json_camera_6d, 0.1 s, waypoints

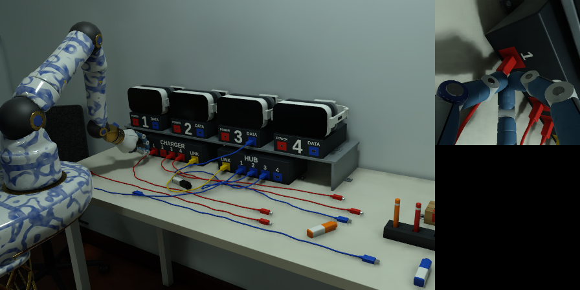R -277 17 1725, 51 30 81, 84 -35 -41, 1, tips 0 -8 147, 7 5 147, -8 3 147. Base. Camera 612, -6 -94 -33
{"arm": {"position": [-0.277, 0.017, 1.725], "rotation": [-0.159, -0.888, 0.432, 0.845, -0.349, -0.406], "gripper": 0.001, "thumb": [0.000, -0.008, 0.147], "index": [0.007, 0.005, 0.147], "middle": [-0.008, 0.003, 0.147]}, "base": [0.000, 0.000, 0.000]}

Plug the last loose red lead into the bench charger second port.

{"arm": {"position": [-0.286, 0.013, 1.711], "rotation": [-0.168, -0.890, 0.424, 0.840, -0.354, -0.411], "gripper": 0.004, "thumb": [0.000, -0.013, 0.146], "index": [0.011, 0.006, 0.146], "middle": [-0.010, 0.006, 0.146]}, "base": [0.000, 0.001, 0.001]}
